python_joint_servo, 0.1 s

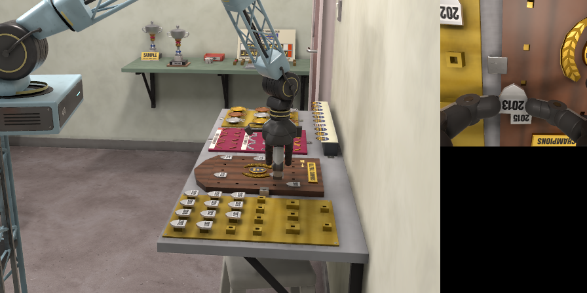R joints 0 57 17 95 -23 31 -50, 745 162 57, 0 5 -100, 18 98 5, 29, tips 0 -28 158, 30 102 173, 0 24 160, -30 103 172. Torso joints 588. Base. Camera 469 -1408 651, 6 95 -30, 100 -7 0
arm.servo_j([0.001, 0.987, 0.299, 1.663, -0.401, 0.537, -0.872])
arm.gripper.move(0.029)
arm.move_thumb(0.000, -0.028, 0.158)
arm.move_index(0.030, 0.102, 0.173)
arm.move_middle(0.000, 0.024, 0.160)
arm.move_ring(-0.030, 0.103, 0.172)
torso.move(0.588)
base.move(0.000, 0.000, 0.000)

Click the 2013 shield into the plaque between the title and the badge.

arm.servo_j([-0.062, 1.039, 0.306, 1.538, -0.388, 0.600, -0.846])
arm.gripper.move(0.014)
arm.move_thumb(0.000, -0.025, 0.157)
arm.move_middle(0.000, 0.021, 0.158)
arm.move_ring(-0.030, 0.103, 0.173)
